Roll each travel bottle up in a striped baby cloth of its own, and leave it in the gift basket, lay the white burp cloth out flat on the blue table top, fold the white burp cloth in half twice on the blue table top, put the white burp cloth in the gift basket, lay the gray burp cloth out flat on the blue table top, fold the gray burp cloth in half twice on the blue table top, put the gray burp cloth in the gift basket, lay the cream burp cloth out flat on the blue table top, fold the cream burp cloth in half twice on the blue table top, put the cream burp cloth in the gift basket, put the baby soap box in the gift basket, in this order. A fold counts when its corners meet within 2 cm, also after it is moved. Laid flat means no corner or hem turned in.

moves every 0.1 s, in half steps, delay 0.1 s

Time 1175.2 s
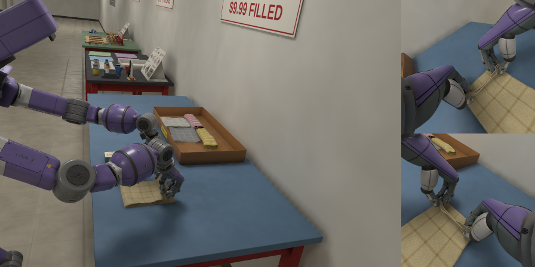C521 R491658503474596505578518560000t515540623i521554625m504555625r488549622e436609429 L482658527483596479402482496000t515459623i520446625m504445624r488449621e393606547

R508508503 L508508503
R506504502 L504504501
hold
hold
hold
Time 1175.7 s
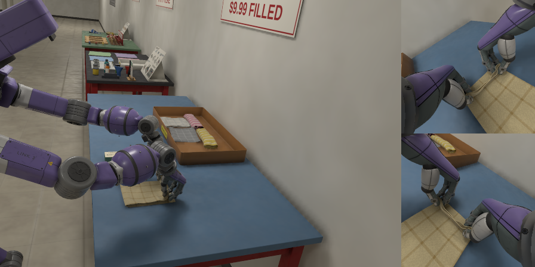C521 R493659503475597504577518561000t515540623i521554625m504555625r488549622e436609431 L484659528484596479402482495000t515459623i520446625m504445624r488449621e394606546

R503500499t501512495i499492497r500501500 L502500501t502489496i500507497
R504500499t500505498i499497499m500499499r500505500 L504500501t501496499i500502499m500500499r500496500
R506500500t500496500i500504500m500504500r500511500 L506500502t500505501i501496500m500495500r500491500
R506502502t500495501i500505500r500508500 L505502504t499507502i500495501m500495501
R506502502t500490502i500509501m500508501r500509500 L505502504t499511501i500491500m500493501r500491500
R506500502t500493501i500506501m500505501 L506500502t500507501i500494501
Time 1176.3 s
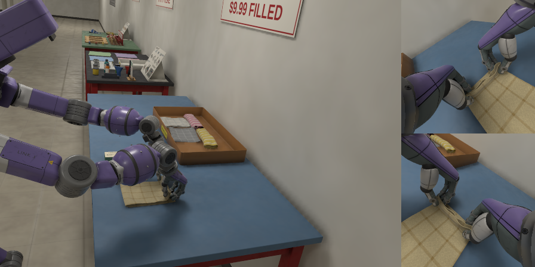C521 R494660503475597504577518561011t515534624i521560625m504560625r488560622e436608432 L485659529484596479402482495011t515466624i521440625m504439625r488440621e395606544

R508500503503500497500 L508498501501498496500i500497500
R511500506505500493500t500499500 L511500504503498491500
R513500505505502491500 L512502507502500488500
R513498505506502489500r500501500 L513500505502500490500
R514500503506500489500 L513498505502500490500
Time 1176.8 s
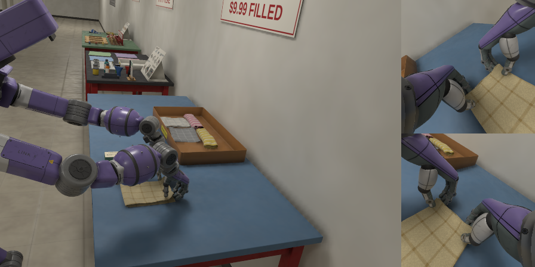C521 R497659505479598508579512561018t515530625i521563626m504563626r488563622e436609432 L488659530490598481401488495018t515470625i521437625m504437625r488436621e394607545

R513500505505500491500 L513500505502500490500
R513500505505500491500 L512500507502500488500
R513498505505500491500t500499500i500501500m500502500r500501500 L512498507502498490500t500501500i500498500m500499500r500499500
R512490502 L511488504
R509478503t500498500i500502500m500502500r500502500 L509480503501500498500t500502500m500498500r500498500
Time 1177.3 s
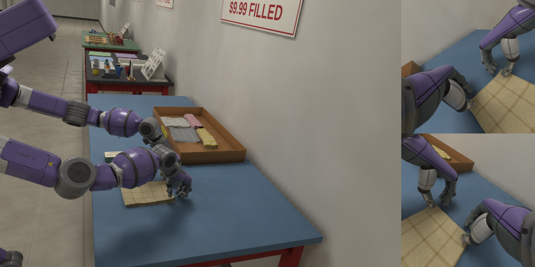C521 R501659506487598512579503561019t515529625i521564626m504564626r488565622e436609431 L491659531498598482400497494019t515470625i521436625m504436625r488436621e394607545

R509472505 L508472503i500499500
R507472505 L508472503
R504484501
L502496501
L500500500
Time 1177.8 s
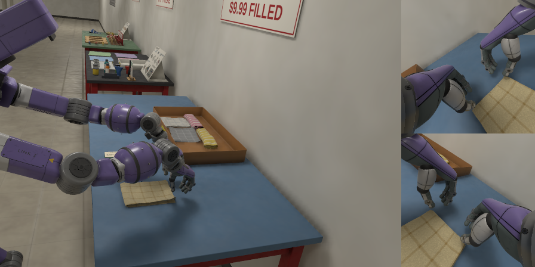C521 R502654506487598512579503561023t515528625i521565626m504565626r488566622e437606433 L493654532499598482400498494022t515472625i521435625m504435625r488434621e395605545

hold
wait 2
R496494499i500501500m500501500 L496494501t500501500i500499500m500499500r500499500
R491486495t500499500i500502500m500502500r500501500 L490488498t500502500r500498500
R484478490501500503500e507500469 L482480498497500501500i500499500m500499500e486494527
R479474486t500498500r500502500 L475476497t500502500i500498500m500498500r500498500
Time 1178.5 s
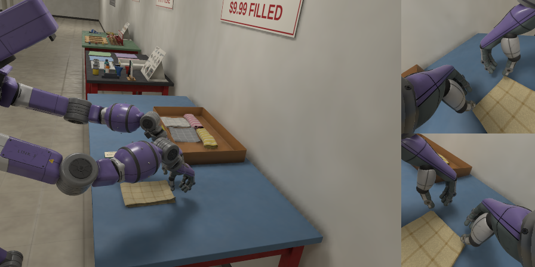C521 R501652506487598512579502561024t515528625i521567626m504567626r488567622e438607429 L492652532499598482400498494024t515473625i521434625m504434625r488433621e393605548

R470476483t500498500i500501500m500501500 L466476494497502503500
R460482481499498504500t500498500i500501500m500502500r500502500 L457480489t500502500i500498500m500498500r500498500
R453488477t500498500i500502500m500502500r500502500 L450488484i500498500m500498500
R451492478 L449494482501500503500t500502500i500498500m500498500r500498500
R451496478497500501500t500498500i500502500m500502500r500502500 L450496480501500504500t500502500i500498500m500498500
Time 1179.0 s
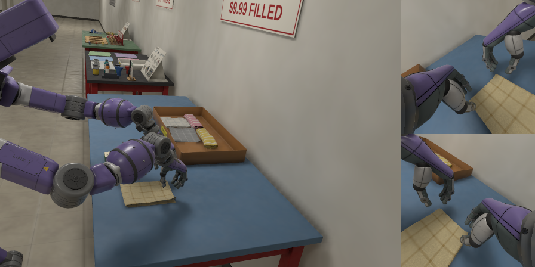C521 R490646500485598512579504562030t515525625i521569626m504569626r488570622e437611417 L480647528497598481400496495030t515475625i521431625m504430625r488430621e385606556

R452498478497500503500 L452498480501500504500t500502500i500498500m500498500r500498500
R456500482497500503500t500498500i500502500m500502500r500502500 L455500484501500504500
R463500484497500503500t500498500 L462500486t501502500i500499500m500499500
R472500488 L472500488r500499500
R482500491 L480498491501502503500
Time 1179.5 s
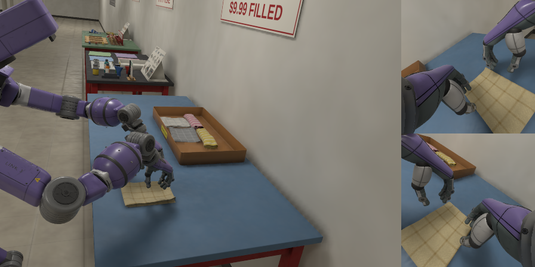C521 R480646496484598510579507561034t515522624i521571626m504572626r488572622e436614410 L470646524495598482400494494034t515478625i521429625m504428625r487428621e379608561

R489500496 L489500496
hold
R500500500
hold
hold
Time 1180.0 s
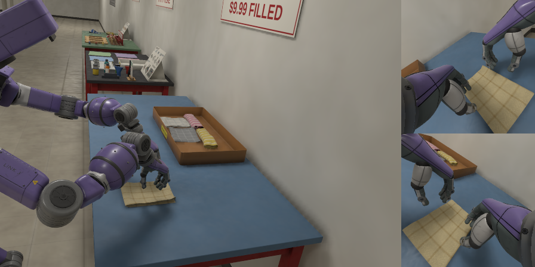C521 R478646495484598510579507561035t515522624i521571626m504572626r488572622e435614409 L468646524494598482400493495035t515478625i521428625m504428625r487427621e378608561

hold
R494500498498500499500 L494500498
R489500496t500499500i500501500m500501500r500501500 L489500496t500501500i500499500m500499500
R482502491499500497500 L479500494
R476502489499500497500t500498500i500502500m500502500r500501500 L473502492503500499500t500501500i500498500m500498500r500499500
R471504487499500497500 L467504490i500499500
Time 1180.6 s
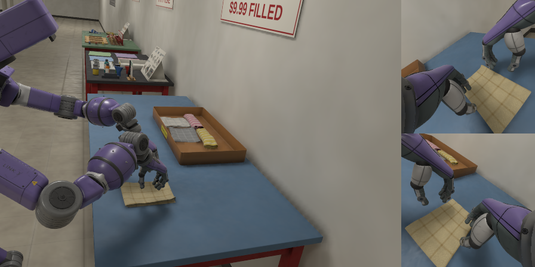C521 R476646494485598509579507561036t515521624i521572626m504572626r488573622e435615406 L465646523494598483400493495036t515479625i521428625m504427625r487427621e376609563

R467508486497500497500r500501500e494504476 L464508489504500499500t500502500i500499500r500498500e477500515
R465512485 L462512488504500499500i500499500
R464512487499498497500t501498500i500502500m500502500r500502500 L462514488t500502500i500498500m500499500r500498500
R467516486499498497500 L464516487502500501500
R467520486 L466518488503500499500t500502500i500498500m500498500r500498500
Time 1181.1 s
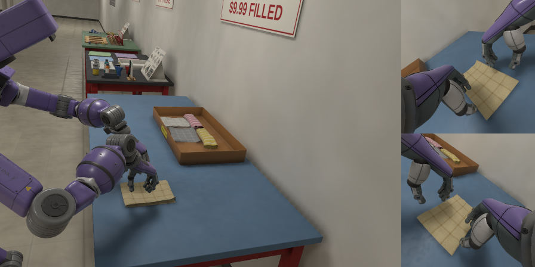C521 R467649490488599507579505562040t515519624i521575626m504575626r487575622e432618400 L455649520495599486400494495040t515481624i521425625m504426625r487425621e369610566

R469522487498500499500t500499500i500501500r500501500 L468522488
R470524489t500498500i500502500m500502500r500502500 L470524489t500502500i500498500m500498500r500498500
R476528491 L474528489i500499500
R479534492t500498500r500502500 L478534490t500502500i500499500m500498500
R485532495 L485532495i500499500r500499500
